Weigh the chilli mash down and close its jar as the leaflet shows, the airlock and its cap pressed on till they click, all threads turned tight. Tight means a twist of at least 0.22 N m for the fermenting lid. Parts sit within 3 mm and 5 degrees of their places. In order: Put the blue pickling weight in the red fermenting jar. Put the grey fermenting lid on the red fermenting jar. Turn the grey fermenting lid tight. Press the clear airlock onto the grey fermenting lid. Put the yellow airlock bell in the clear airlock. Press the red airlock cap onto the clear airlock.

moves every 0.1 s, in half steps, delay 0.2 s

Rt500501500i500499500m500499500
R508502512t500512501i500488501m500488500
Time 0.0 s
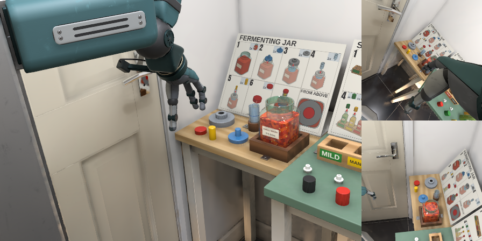C526 R490594452500600500550500586096t515488623i521606624m504606625e500464461

R522506528500502500500t500511501i500486501
R540510550500504500500t500514501i500487501m500488500
R555514572t500513500i500488500m500488500
R565514584502504498500t500512500i500489500m500488500
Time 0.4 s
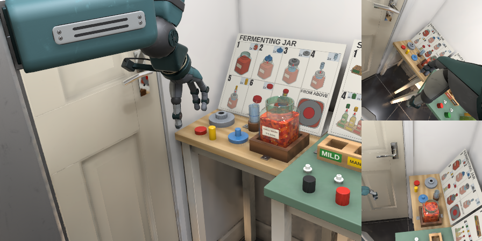C526 R495596458500600500551500586078t515500624i521592626m504594625e500461460

R568516589t500512500i500490500m500488500
R568516591502502498500t500505500i500499500m500499500
R570516589505502497500t501517498i500491499m500496499
R570516589505502497500t500503500i500497500m500496500
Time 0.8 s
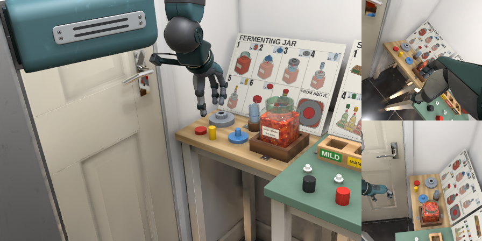C526 R509599477500600501553499585052t515514625i521580626m504582625e502460459

R568516589t500509499i500491499m500494499
R566516586502502498500t499495500i500501500m500497500
R565514584t500496500i500502500
R555512570502502498500
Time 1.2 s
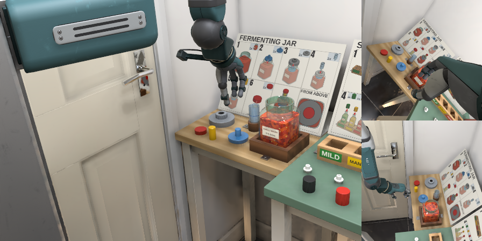C526 R524603496502600503555496584039t515522624i521573625m504577625e504464459

R542508552
R524504528
R509500510
R502500500
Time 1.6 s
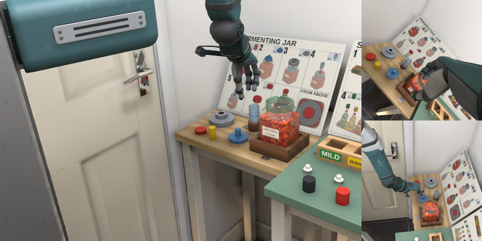C526 R533605508502600504555496583045t515517624i521577625m504577625e505469460

hold
hold
B505500506
B518500520
R500502502 B534501538
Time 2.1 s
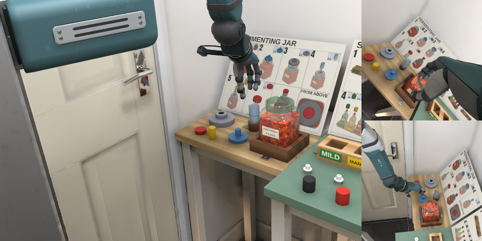C526 R533605508503600504555495583045t515517624i521577625m504577625e506469460

B545502551
R503504505 B549502555
B545502550
B534501539
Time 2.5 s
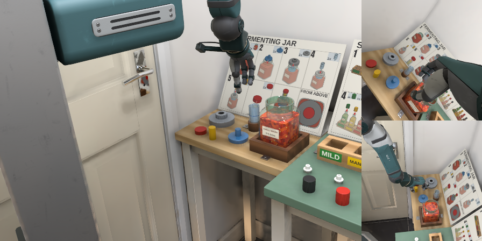C526 R531605525502600504545495589045t515517624i521577625m504577625e510469476

B518501520
R499496497
R500496496
hold
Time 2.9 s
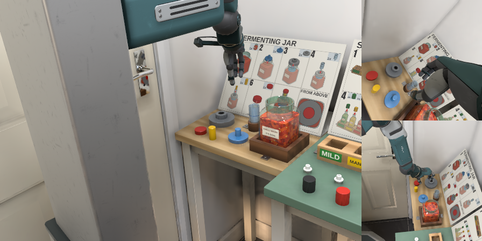C526 R528605539502600504536495593045t515517624i521577625m504577625e511469485

hold
hold
hold
hold
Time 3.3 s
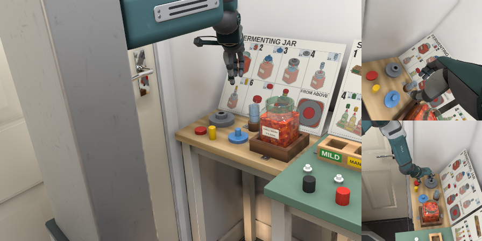C526 R528605538502600505536495593045t515517624i521577625m504577625e511469485

R500500500
R500510500e500510500
R500522500e500522500
R500534500e500534500
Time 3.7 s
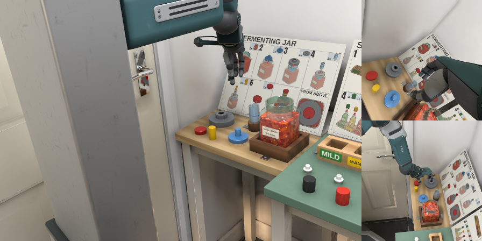C526 R528605538502600505536495593045t515517624i521577625m504577625e511470485

R500544500e502546501
R500552500e501552503
R500544500e502544501
R500538500e500538500
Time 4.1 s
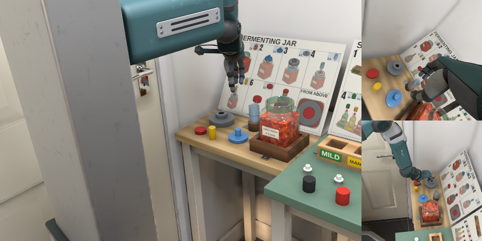C526 R528614538502600505536495593045t515517624i521577625m504577625e511479485

R501538498e500538500
R501538498e500538500
R500538500e500538500
R500536500e500536500
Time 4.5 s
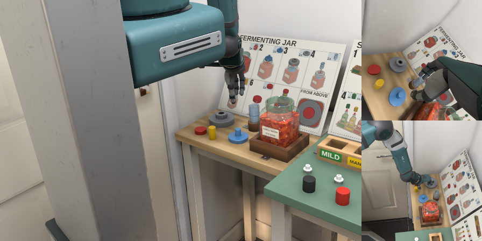C526 R528623538502600505536495593045t515517624i521577625m504577625e511488485

R500532500e500534500
R500532500e500534500
R501536498e500536500
R500536500e500536500
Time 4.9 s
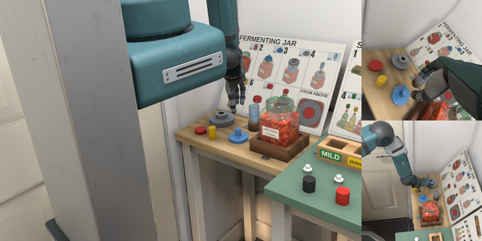C526 R528630538502600505536495593045t515517624i521577625m504577625e511495485

R500534500e500536500
R500530500e499532497
R501522498e499522497
hold
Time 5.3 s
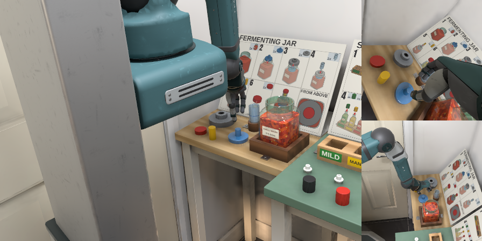C526 R528638538502600505536495593045t515517624i521577625m504577625e511503485

hold
hold
R500502500
hold
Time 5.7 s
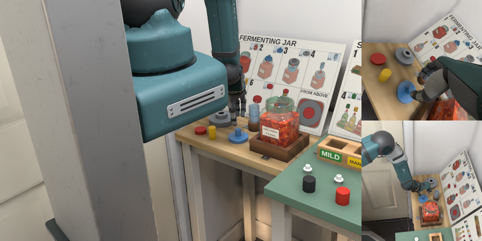C526 R528640538502600505536495593045t515517624i521577625m504577625e511504485

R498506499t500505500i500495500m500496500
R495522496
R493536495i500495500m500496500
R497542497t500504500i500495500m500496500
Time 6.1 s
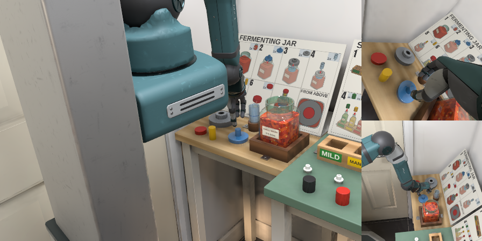C526 R528642538502600505536495593039t515520624i521573625m504574625e511506485

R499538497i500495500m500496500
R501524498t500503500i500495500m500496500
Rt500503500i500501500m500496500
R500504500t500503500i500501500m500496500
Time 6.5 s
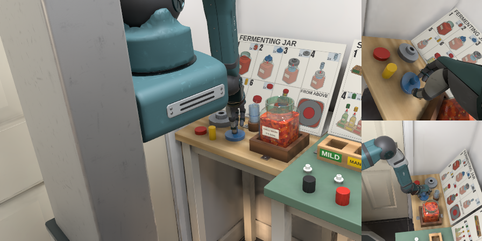C526 R527649537502600505536495593031t515524624i521569626m504570625e512513486

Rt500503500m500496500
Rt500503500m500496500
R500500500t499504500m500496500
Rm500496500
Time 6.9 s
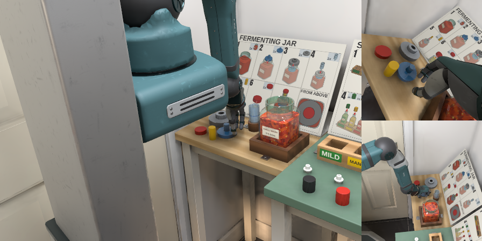C526 R527649537502600505536495593026t516527624i521570626m504565625e512513486

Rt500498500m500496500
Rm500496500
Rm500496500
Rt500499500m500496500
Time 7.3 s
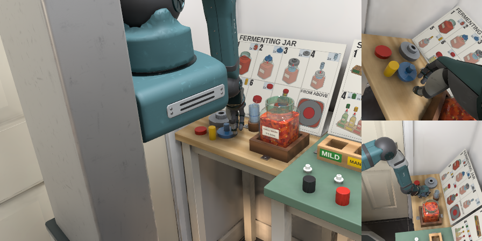C526 R527649537502600505536495593023t515527624i521570626m504560625e512513486

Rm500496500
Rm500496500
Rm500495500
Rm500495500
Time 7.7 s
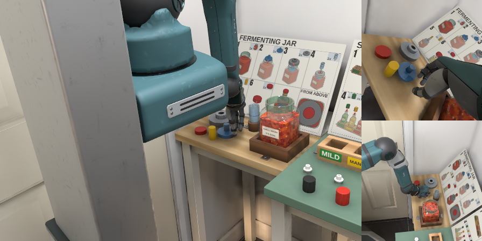C526 R527649537502600505536495593021t515526624i521570626m504555625e512513486

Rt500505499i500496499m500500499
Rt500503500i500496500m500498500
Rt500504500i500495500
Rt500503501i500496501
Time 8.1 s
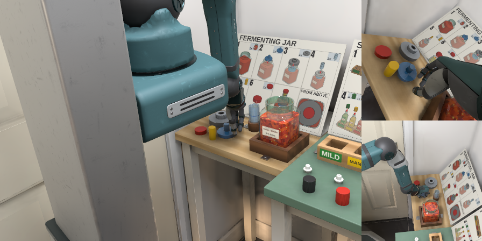C526 R527649537502600505536495593016t515529624i521567625m504552625e512513486

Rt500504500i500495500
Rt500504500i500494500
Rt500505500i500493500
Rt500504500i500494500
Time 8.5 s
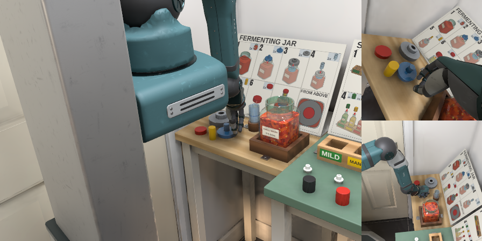C526 R527649537502600505536495593008t515533624i521562626m504550625e512513486

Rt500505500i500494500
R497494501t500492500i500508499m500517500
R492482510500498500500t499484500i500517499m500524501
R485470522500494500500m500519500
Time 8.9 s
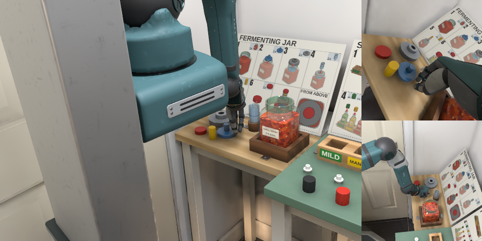C526 R527649537502600505536495593004t516536624i521557626m504553625e511513486

R472466536500492500500t500490500i500510500m500510500
R465472544500490500500
R467488539500492500500
R476498527500494500500
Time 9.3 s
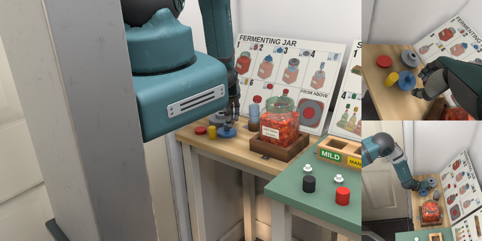C526 R522643544502600505531495595037t515521624i521573625m504573626e507508487

hold
R497500503
hold
hold
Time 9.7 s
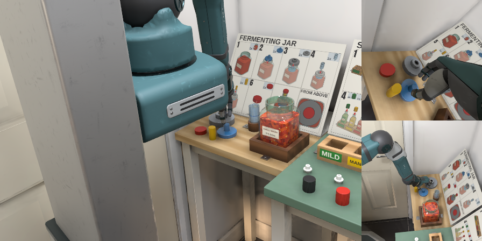C526 R519642548501600505529495596038t515520624i521573625m504573626e505509488

R498514499t500506500i500496500m500494500
R498528499
R500532500t500506500i500496500m500494500
R500526500t500505500i500496500m500494500
R500514500t500504500i500496500m500494500
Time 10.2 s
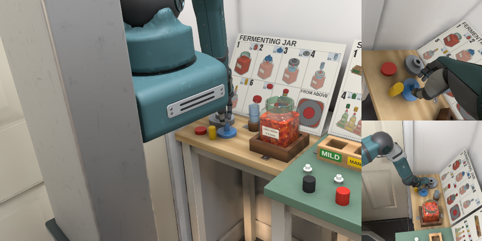C526 R519646548501600505529495596029t515525625i521570625m504568626e505513488

Rt500504500i500496500m500494500
R500500500t500504500i500496500m500494500
Rt500504500i500496500m500499499
Rt499500500i500496500m500500499
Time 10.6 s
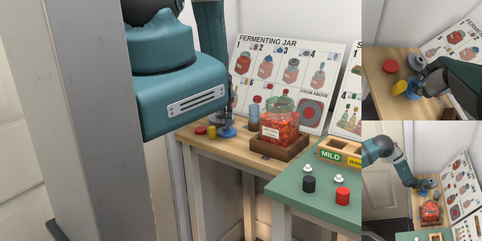C526 R519649548501600505529495596019t515530625i521565625m504562626e505515489

Ri500496500
Ri500495500
Ri500495500
R501496498i500495500
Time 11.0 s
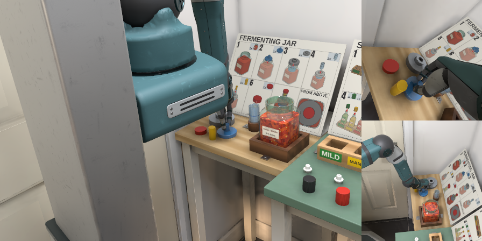C526 R519649548501600505529495596016t515530625i521560625m504562625e505515489

R503480497i500495500
R507460494500502500500t501507498i500497498m500498499
R516436487500504500500t501512497i499495498m500496499
R527416481500506500500t501512497m500496499
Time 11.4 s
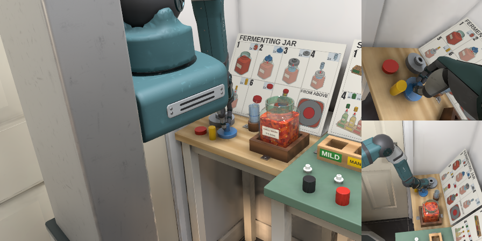C526 R519646547501600505529495596013t515530625i521555626m504562625e505511488

R535404473500508500500t500501501i500499501m500497500
R539404468500510500500t499498502i501499501m500497501
R544406466500510500500t499499502i501498501m500497501
R549408464498512499500t500503501m500496501
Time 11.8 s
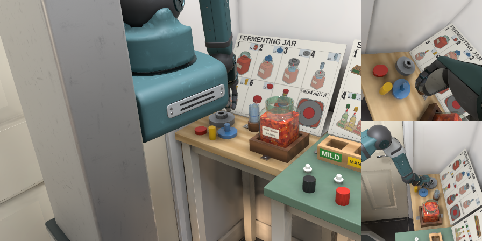C526 R525628543502600506534494594001t515539623i521552625m504557624e508492482

R552412461497512501500t500505500m500495500
R558418457497514501500t500502500i500498500m500499500
R568430450500516500500t501510497i499494498m500497499
R574446444500518500500t502516493i498489495m500495497
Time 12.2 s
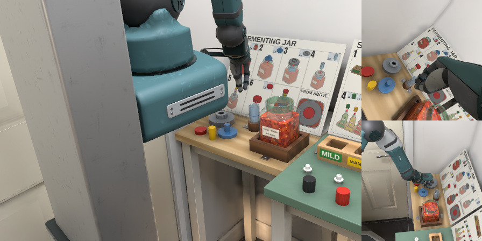C526 R535609535502600505542494591000t515540625i522551626m504553626e511475471

R578478441498520499500t502517493i498489495
R574508444498518499500t502507498i499494498m500499500
R556526458500514500500t501501500i501498500m500501501
R536528474500510500500
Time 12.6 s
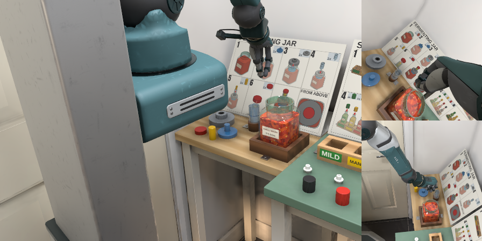C526 R550600523503600505554494584000t514543623i520551625m504550624e518470463

R519516486t501502499
Ri500498499
R503502497
hold
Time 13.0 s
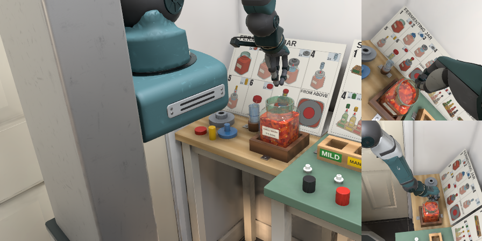C526 R556605518503600505559494581000t514541624i522550626m504551625e521472463

R500500500t501503499i500501500
R488502508500496500500t501498499i501509502m500505500
R473506519500492500500t501487500i502517502m500515501
R457522532500488500500t501480500i501524501m500516500
